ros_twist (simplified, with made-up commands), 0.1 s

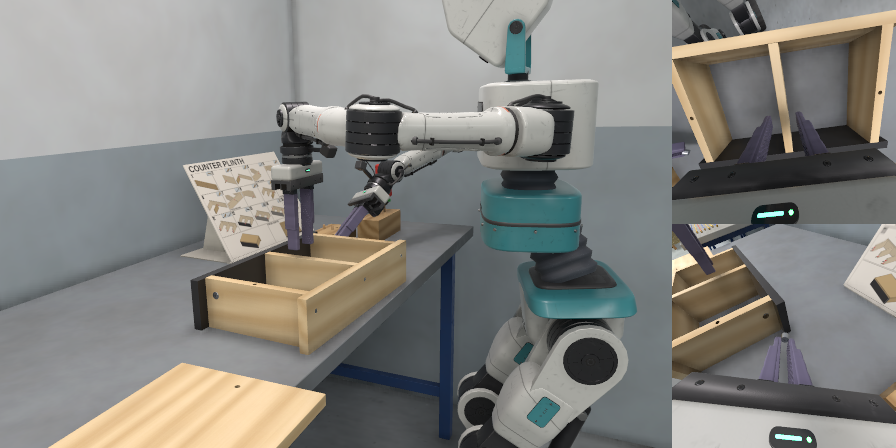R 494 -137 68, 47 63 -62, 61 -74 -28, 12. L 515 157 135, 0 0 -100, 29 96 0, 44. Base. Camera 201 1254 420, 21 -95 -21, -98 -20 -3

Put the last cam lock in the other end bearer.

right_twist: {linear: {x: 0.005, y: 0.014, z: 0.001}, angular: {x: -0.02, y: -0.18, z: 0.21}}
right_gripper: {position: 0.000}
left_twist: {linear: {x: 0.000, y: 0.000, z: 0.000}, angular: {x: 0.00, y: 0.00, z: 0.00}}
left_gripper: {position: 0.044}
cmd_vel: {linear: {x: 0.000, y: 0.000}, angular: {z: 0.00}}
